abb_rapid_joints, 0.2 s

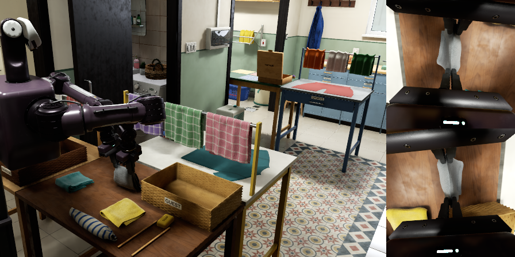R joints 94 25 -112 103 -58 -9 67, 467 -33 115, 17 15 -97, 97 15 19, 7. L joints 87 31 -104 108 -68 -18 83, 452 65 114, 20 -9 -98, -97 -15 -19, 4. Torso joints 785. Base. Camera -319 -1223 839, 66 67 -34, 72 -69 3
T_ROB_R: MoveAbsJ [93.8,24.8,-112.5,103.1,-58.2,-9.1,67.0], vmax, fine, tool0;
T_ROB_R: g_MoveTo 7.3;
T_ROB_L: MoveAbsJ [86.5,30.6,-103.9,107.7,-67.9,-17.9,82.9], vmax, fine, tool0;
T_ROB_L: g_MoveTo 3.6;
Set_torso [785.4];
Set_base [0.0,0.0,0.0];

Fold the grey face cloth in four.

T_ROB_R: MoveAbsJ [93.6,26.2,-114.4,108.6,-56.1,-15.4,69.4], vmax, fine, tool0;
T_ROB_R: g_MoveTo 5.9;
T_ROB_L: MoveAbsJ [86.1,30.4,-106.1,112.0,-66.6,-23.8,86.5], vmax, fine, tool0;
T_ROB_L: g_MoveTo 0.6;
Set_base [0.1,-0.2,0.0];
